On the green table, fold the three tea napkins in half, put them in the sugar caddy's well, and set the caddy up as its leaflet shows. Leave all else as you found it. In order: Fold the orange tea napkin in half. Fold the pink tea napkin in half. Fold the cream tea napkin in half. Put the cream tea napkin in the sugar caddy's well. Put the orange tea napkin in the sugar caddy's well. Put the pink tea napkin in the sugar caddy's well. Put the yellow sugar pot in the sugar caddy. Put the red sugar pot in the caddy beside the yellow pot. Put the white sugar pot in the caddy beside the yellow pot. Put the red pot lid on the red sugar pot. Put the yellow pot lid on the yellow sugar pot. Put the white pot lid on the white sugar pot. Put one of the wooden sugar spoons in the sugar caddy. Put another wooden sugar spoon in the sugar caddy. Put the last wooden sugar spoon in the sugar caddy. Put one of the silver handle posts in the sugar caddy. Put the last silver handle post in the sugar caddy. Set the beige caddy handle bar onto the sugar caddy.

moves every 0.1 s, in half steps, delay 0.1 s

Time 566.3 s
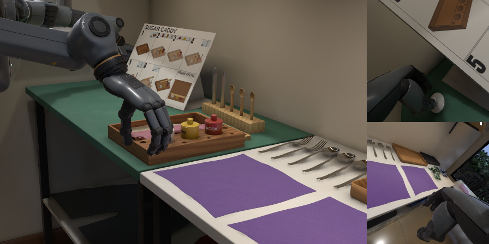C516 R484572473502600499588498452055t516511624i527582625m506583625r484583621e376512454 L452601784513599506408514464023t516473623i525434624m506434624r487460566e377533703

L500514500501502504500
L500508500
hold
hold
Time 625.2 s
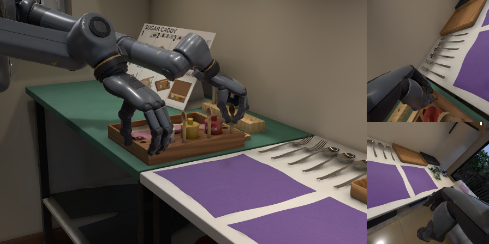C516 R484572473502600499588498452055t516511624i527582625m506583625r484583621e376512454 L535592577504599511401505490004t517463623i524445623m506441624r486457556e437545626

L500484500t500507501i501492501m500494501r500501505
L500474500t500503500i500496501m500499500r500501505
L498460500t500506501i501494501m500496501r500501505
L498446502t500501500i500498500m500501500r500501505
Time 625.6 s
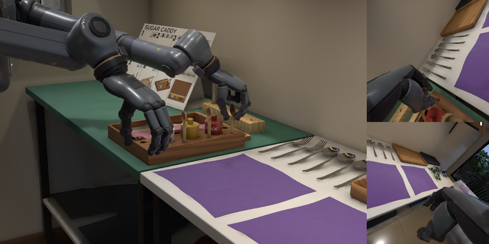C516 R484572473502600499588498452055t516511624i527582625m506583625r484583621e376512454 L535589577504599511401505490015t517468623i525438624m506436624r487458561e437543627

L499436506t500504500i500496500m500497500
L500434512498500500500
L499448530496502499500t500503500
L498466555494502501500
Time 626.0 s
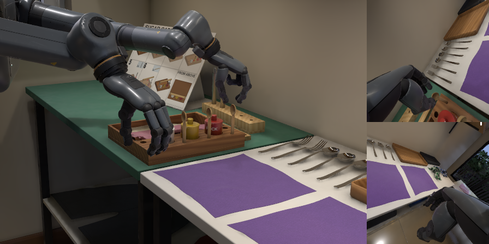C516 R484572473502600499588498452055t516511624i527582625m506583625r484583621e376512454 L535576578504599510401505490022t517472623i525434624m506434624r487459566e439539629

L499480573492502501500e493504574
L498484577490502500500
L498484577490502500500
L498486577492502501500
